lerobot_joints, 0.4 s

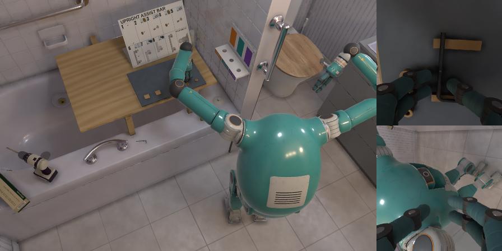R joints 80 99 -12 116 -19 97 -61, 287 -212 1078, -42 60 -69, 40 -56 -73, 24, tips 0 -21 145, 12 20 147, -12 20 147. L joints 110 81 -81 73 -80 86 39, 596 427 828, 0 0 -100, 92 38 0, 20, tips 0 19 146, 12 -18 147, -12 -18 146. Torso joints 339. Base. Camera -680 500 2329, 52 -4 -85, -5 -100 2
{"right_j1.pos": 80.0, "right_j2.pos": 98.7, "right_j3.pos": -11.9, "right_j4.pos": 116.2, "right_j5.pos": -18.9, "right_j6.pos": 97.4, "right_j7.pos": -61.0, "right_grip.pos": 19, "right_thumb_x.pos": 0.0, "right_thumb_y.pos": -20.8, "right_thumb_z.pos": 145.2, "right_index_x.pos": 11.5, "right_index_y.pos": 19.9, "right_index_z.pos": 146.7, "right_middle_x.pos": -11.5, "right_middle_y.pos": 19.8, "right_middle_z.pos": 146.7, "left_j1.pos": 110.1, "left_j2.pos": 81.2, "left_j3.pos": -80.7, "left_j4.pos": 72.6, "left_j5.pos": -80.0, "left_j6.pos": 85.7, "left_j7.pos": 38.8, "left_grip.pos": 16, "left_thumb_x.pos": 0.0, "left_thumb_y.pos": 18.7, "left_thumb_z.pos": 145.5, "left_index_x.pos": 11.5, "left_index_y.pos": -18.4, "left_index_z.pos": 147.2, "left_middle_x.pos": -11.5, "left_middle_y.pos": -18.1, "left_middle_z.pos": 146.4, "t1.pos": 338.7, "forward.pos": 0.0, "left.pos": 0.0, "turn_left.pos": 0.0}

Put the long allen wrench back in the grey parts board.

{"right_j1.pos": 80.0, "right_j2.pos": 98.7, "right_j3.pos": -11.9, "right_j4.pos": 116.2, "right_j5.pos": -18.9, "right_j6.pos": 97.4, "right_j7.pos": -61.1, "right_grip.pos": 19, "right_thumb_x.pos": 0.0, "right_thumb_y.pos": -20.7, "right_thumb_z.pos": 145.3, "right_index_x.pos": 11.5, "right_index_y.pos": 19.8, "right_index_z.pos": 146.7, "right_middle_x.pos": -11.5, "right_middle_y.pos": 20.0, "right_middle_z.pos": 145.8, "left_j1.pos": 112.8, "left_j2.pos": 81.6, "left_j3.pos": -79.6, "left_j4.pos": 71.8, "left_j5.pos": -79.9, "left_j6.pos": 89.5, "left_j7.pos": 38.5, "left_grip.pos": 16, "left_thumb_x.pos": 0.0, "left_thumb_y.pos": 19.4, "left_thumb_z.pos": 145.5, "left_index_x.pos": 11.5, "left_index_y.pos": -18.5, "left_index_z.pos": 147.1, "left_middle_x.pos": -11.5, "left_middle_y.pos": -18.2, "left_middle_z.pos": 146.4, "t1.pos": 338.7, "forward.pos": 0.0, "left.pos": 0.1, "turn_left.pos": 0.0}
